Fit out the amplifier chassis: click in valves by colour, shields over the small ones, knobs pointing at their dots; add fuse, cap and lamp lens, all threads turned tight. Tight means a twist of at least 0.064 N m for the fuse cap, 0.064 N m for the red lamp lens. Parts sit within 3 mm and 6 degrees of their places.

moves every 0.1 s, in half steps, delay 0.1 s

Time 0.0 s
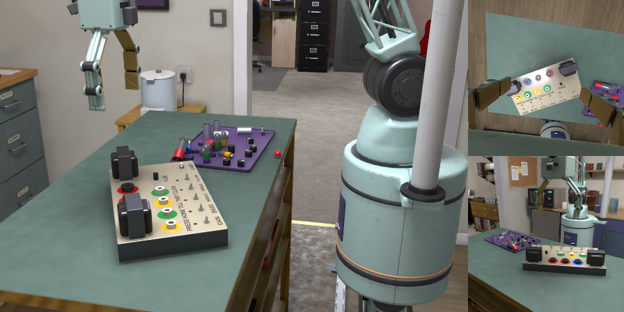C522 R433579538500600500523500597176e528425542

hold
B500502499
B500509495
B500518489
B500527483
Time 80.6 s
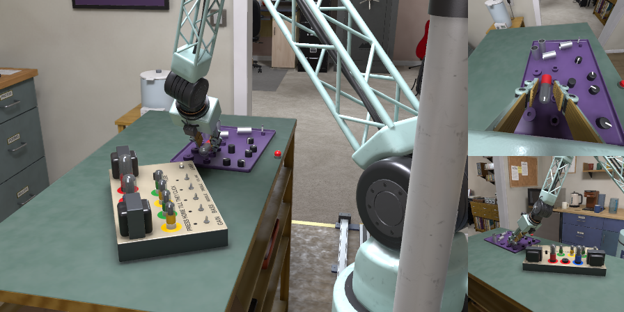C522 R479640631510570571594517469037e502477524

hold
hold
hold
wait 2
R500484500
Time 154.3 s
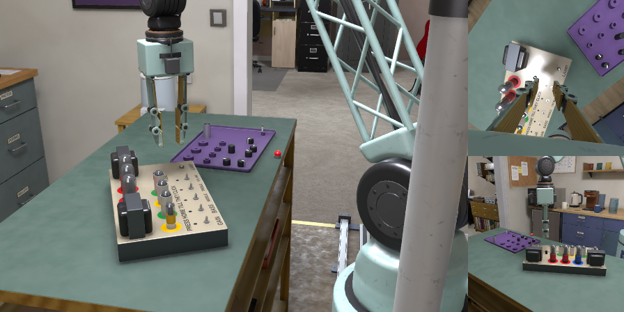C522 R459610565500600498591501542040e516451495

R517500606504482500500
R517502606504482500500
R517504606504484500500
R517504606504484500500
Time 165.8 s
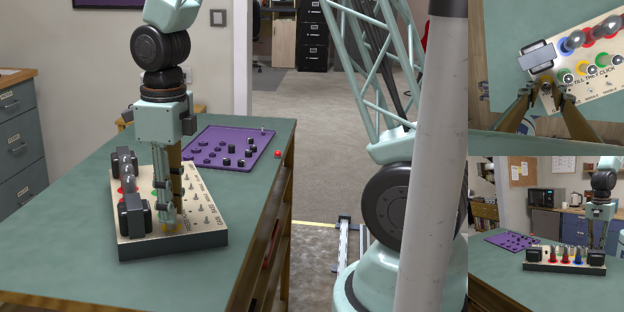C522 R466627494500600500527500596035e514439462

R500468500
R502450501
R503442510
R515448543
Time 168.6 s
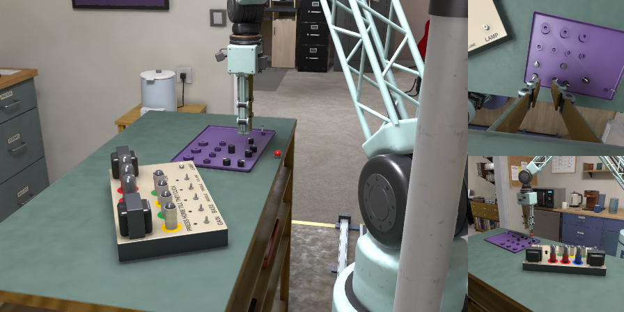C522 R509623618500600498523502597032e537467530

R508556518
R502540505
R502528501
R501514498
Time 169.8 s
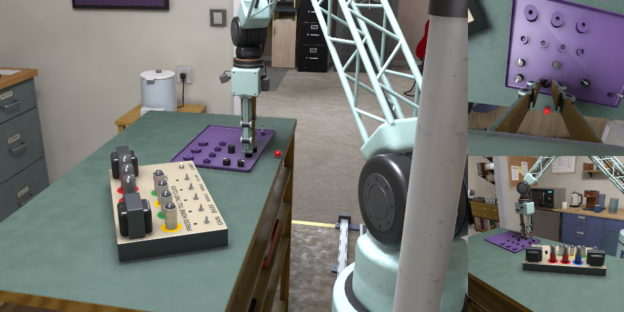C522 R511639624500600500523500597032e536476539

R500518500
R500508500
R500502500
hold
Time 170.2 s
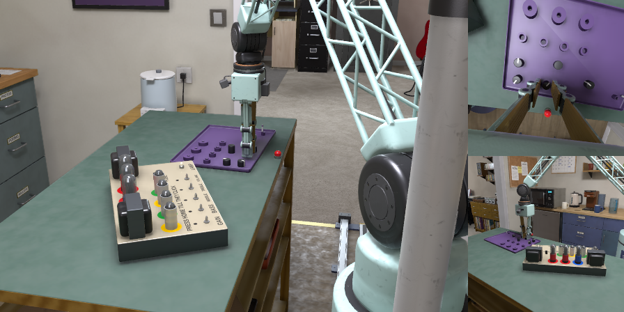C522 R511642624500600500523500597032e536477541

R500500500500500500468
R500500500
hold
hold
hold
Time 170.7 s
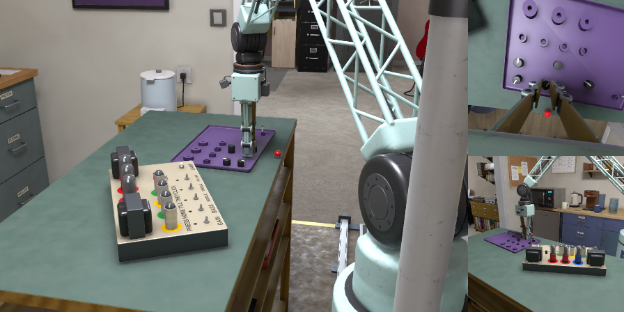C522 R511642624500600500523500597022e536477541

hold
hold
hold
R500486500500498500500
R500472500500494500500
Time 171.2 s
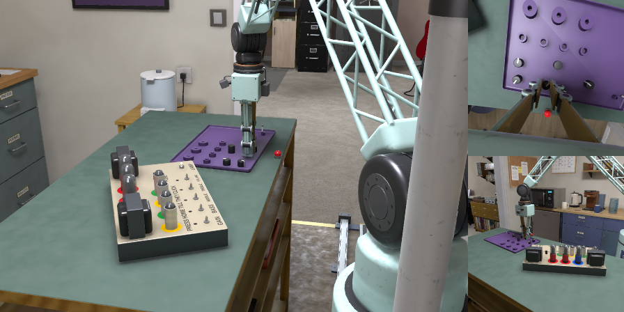C522 R511642624500600500523500597021e536477541

R497454497500486500500
R494446489500480500500
R481440466498474499500
R466442445498468499500
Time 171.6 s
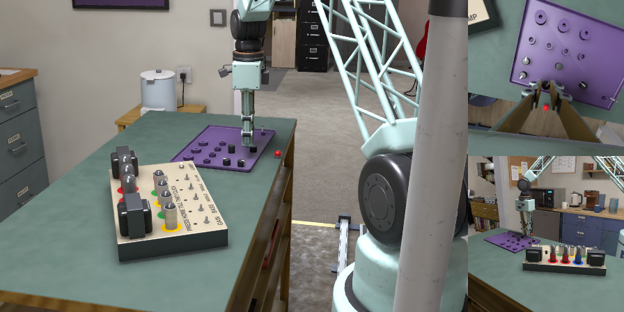C522 R510631622500600501511499599021e537472536

R454456427498464499500
R451470420498464499500
R449482417497464501500
R449486417496466500500
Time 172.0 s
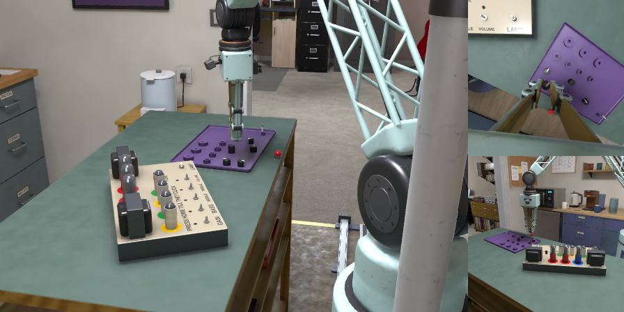C522 R500623607500600502484498599021e533462523

R448490414496466500500
R448494414496464500500
R448496414496464500500
R448498414496466500500
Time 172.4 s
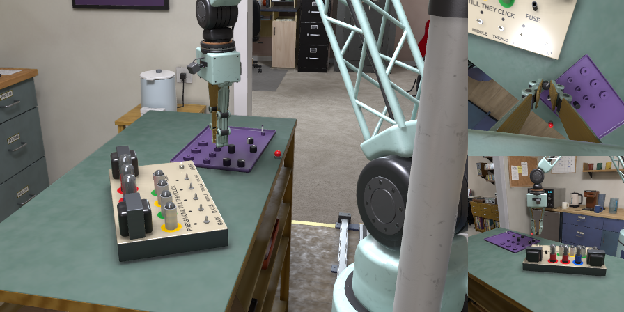C522 R489621588501600502458499591021e528456511

R448502416497466501500
R448504416497464501500
R449506417496466500500
R452508422496468500500
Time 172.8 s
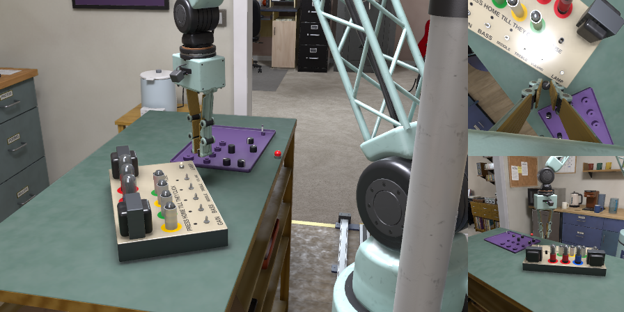C522 R477621569501600502435499576021e522451501

R462512439495474502500
R473516459497482503500
R487518478
R494516489497498501500
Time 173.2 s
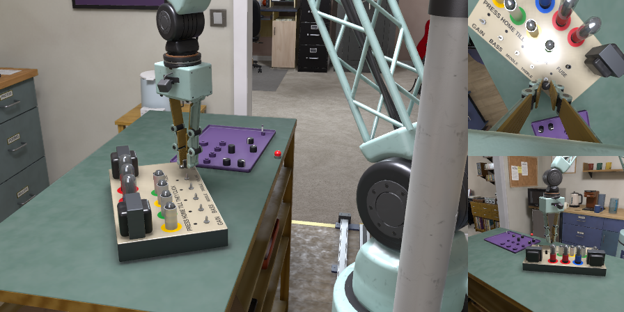C522 R470623558501600501423500564021e517450495

R498510499
hold
hold
R500500500
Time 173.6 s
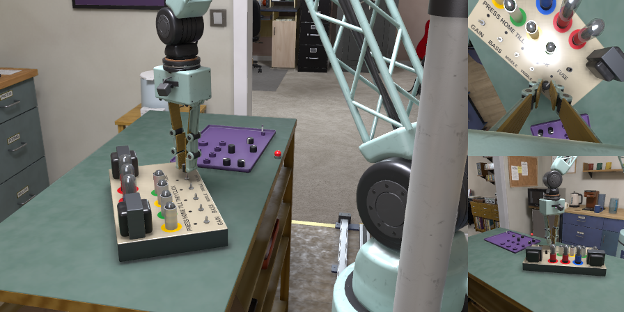C522 R469625557500600500423500563021e516451496

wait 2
R500504500
R500510500500502500500
R500514500
R500514500
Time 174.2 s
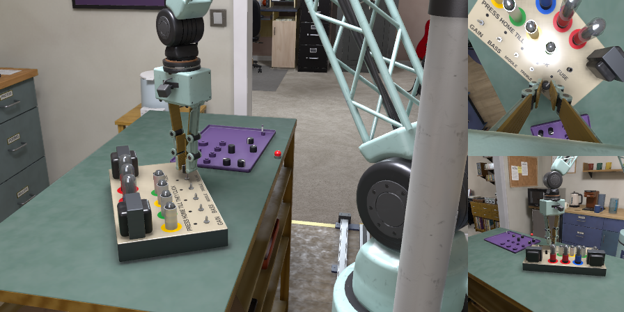C522 R469626557500600500423500564021e515451496

R500514500
R500514500
R500514500
R500514500
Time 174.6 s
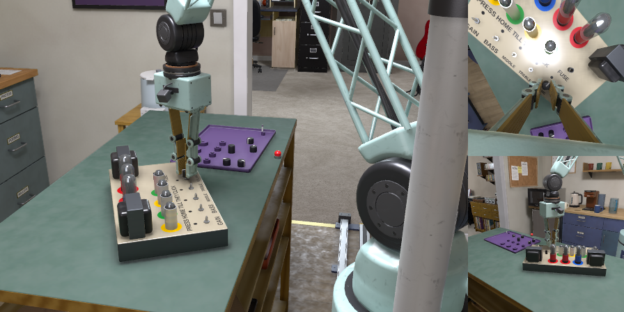C522 R469629557500600500423500564021e514453498

R500514500
R500518500
R500520500
hold
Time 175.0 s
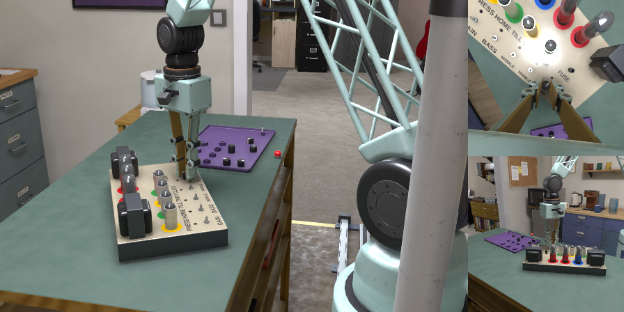C522 R469630557500600501423500564021e514453498

hold
R500510500
R500502500500500500510
R500500500500500500509
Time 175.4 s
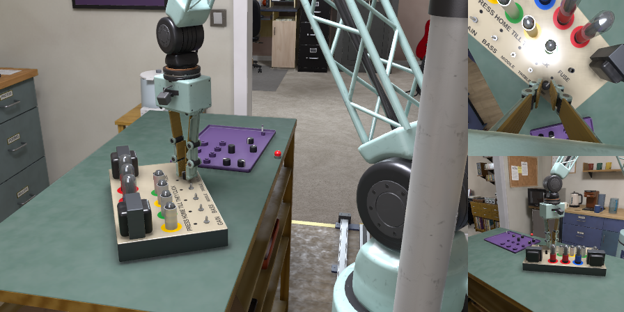C522 R469630557500600501423500564021e514453498

hold
hold
hold
hold
R500486500
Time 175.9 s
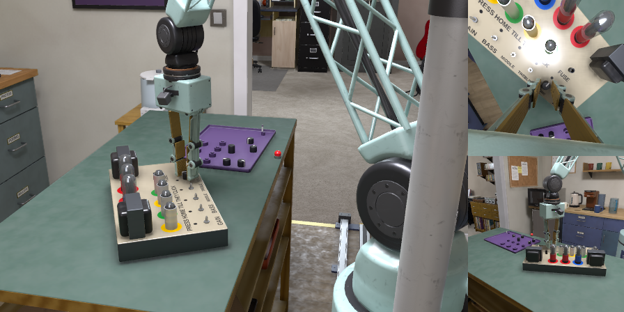C522 R469630557500600500423500564031e514453498

R501472503
R506458513
R514458529
R526464558500502500500
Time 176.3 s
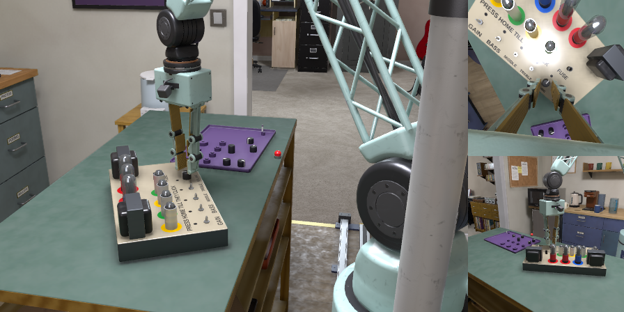C522 R470625558500600501423500564031e516451496

R536478581498502499506
R541490596498502499500
R543494597
R543496597502502501500
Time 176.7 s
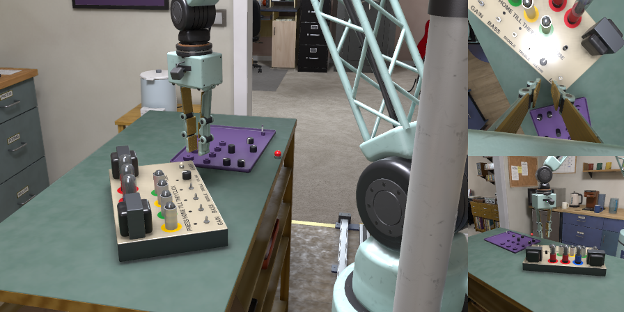C522 R477619574500600499424500565036e522452503

R543500597
R545502598
R545504598505502498500
R543506597
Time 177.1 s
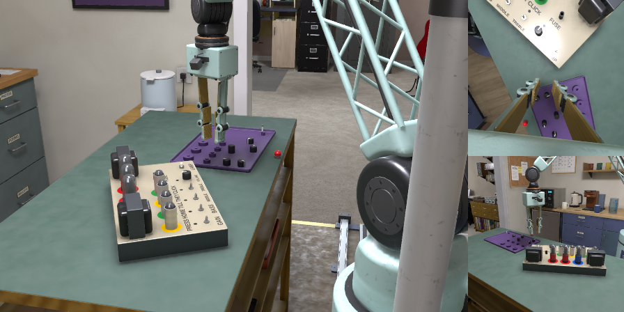C522 R487618595499600498424500565037e527458515

R543506597
R543508597503502499500
R543508597
R543512597504502500500
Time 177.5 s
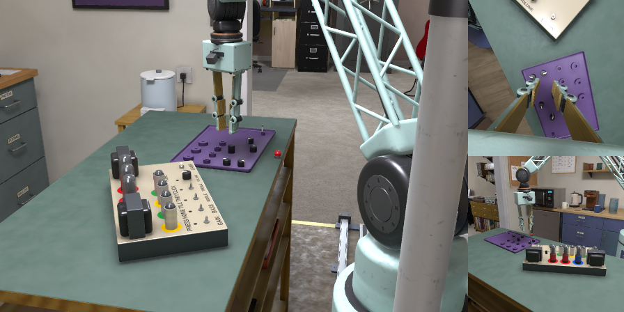C522 R496619616500600498425501566037e531467527

R543514597
R542520595504502500500
R542526595
R537538589
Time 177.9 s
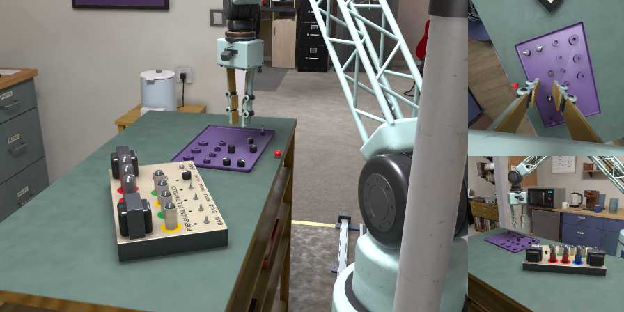C522 R505621635499600498426501567037e535478541

R534548576
R521552549504502500500
R510548523
R501536507
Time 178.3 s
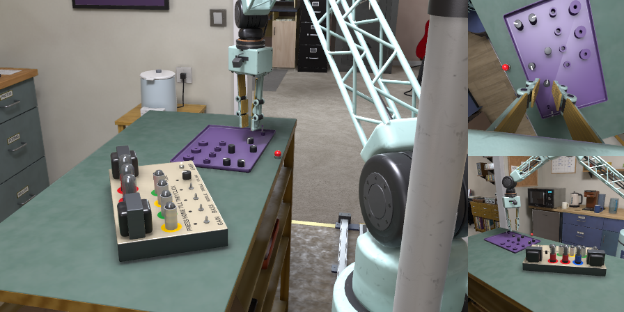C522 R514631653499600498427501568037e539491553

R499526502
hold
R498504499503500499500
hold
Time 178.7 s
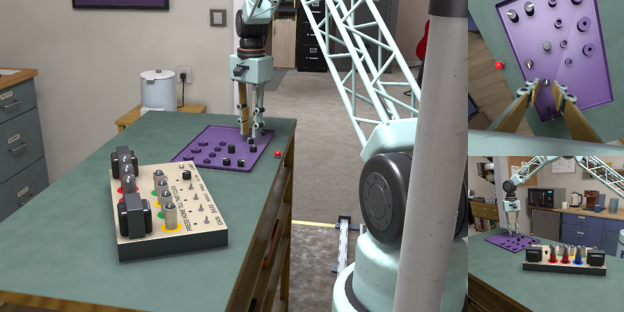C522 R514637654499600499427500568037e538493555

hold
hold
R500506500
R498514499
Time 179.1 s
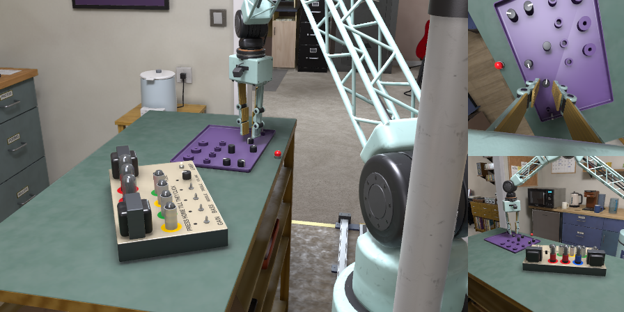C522 R514637654500600500427500568037e538493555

R498520499
R500522500
R500518500
R500512500
